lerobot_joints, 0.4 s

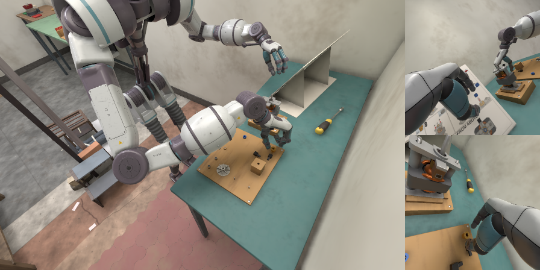R joints 60 26 -58 107 28 -73 14, 673 41 859, 14 -15 -98, 71 71 -1, 19, tips 22 31 153, 23 85 154, 9 54 93. L joints -15 40 29 126 95 -37 -48, 498 394 958, 53 -31 -79, -67 41 -61, 40, tips 21 -28 153, 30 -89 155, 6 -89 154. Torso joints 507. Base. Camera 802 -479 1524, -48 45 -76, 78 62 -12
{"right_j1.pos": 59.7, "right_j2.pos": 25.9, "right_j3.pos": -58.1, "right_j4.pos": 106.7, "right_j5.pos": 28.2, "right_j6.pos": -72.7, "right_j7.pos": 14.0, "right_grip.pos": 16, "right_thumb_x.pos": 21.6, "right_thumb_y.pos": 30.5, "right_thumb_z.pos": 153.0, "right_index_x.pos": 22.9, "right_index_y.pos": 84.7, "right_index_z.pos": 154.5, "right_middle_x.pos": 8.6, "right_middle_y.pos": 54.4, "right_middle_z.pos": 93.2, "left_j1.pos": -14.8, "left_j2.pos": 39.9, "left_j3.pos": 29.4, "left_j4.pos": 125.6, "left_j5.pos": 95.2, "left_j6.pos": -37.3, "left_j7.pos": -48.1, "left_grip.pos": 34, "left_thumb_x.pos": 21.5, "left_thumb_y.pos": -27.8, "left_thumb_z.pos": 153.2, "left_index_x.pos": 29.6, "left_index_y.pos": -88.5, "left_index_z.pos": 154.7, "left_middle_x.pos": 6.0, "left_middle_y.pos": -88.8, "left_middle_z.pos": 154.3, "t1.pos": 507.3, "forward.pos": 0.0, "left.pos": 0.0, "turn_left.pos": 0.0}

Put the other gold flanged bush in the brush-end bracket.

{"right_j1.pos": 59.3, "right_j2.pos": 25.9, "right_j3.pos": -58.2, "right_j4.pos": 106.5, "right_j5.pos": 27.8, "right_j6.pos": -72.2, "right_j7.pos": 13.9, "right_grip.pos": 16, "right_thumb_x.pos": 21.9, "right_thumb_y.pos": 30.6, "right_thumb_z.pos": 153.1, "right_index_x.pos": 22.9, "right_index_y.pos": 84.9, "right_index_z.pos": 154.4, "right_middle_x.pos": 8.5, "right_middle_y.pos": 54.4, "right_middle_z.pos": 93.3, "left_j1.pos": -14.8, "left_j2.pos": 39.9, "left_j3.pos": 29.4, "left_j4.pos": 125.6, "left_j5.pos": 95.2, "left_j6.pos": -37.3, "left_j7.pos": -48.1, "left_grip.pos": 34, "left_thumb_x.pos": 21.6, "left_thumb_y.pos": -27.4, "left_thumb_z.pos": 153.3, "left_index_x.pos": 29.6, "left_index_y.pos": -88.4, "left_index_z.pos": 154.3, "left_middle_x.pos": 5.5, "left_middle_y.pos": -88.7, "left_middle_z.pos": 154.4, "t1.pos": 507.2, "forward.pos": 0.0, "left.pos": 0.0, "turn_left.pos": 0.0}
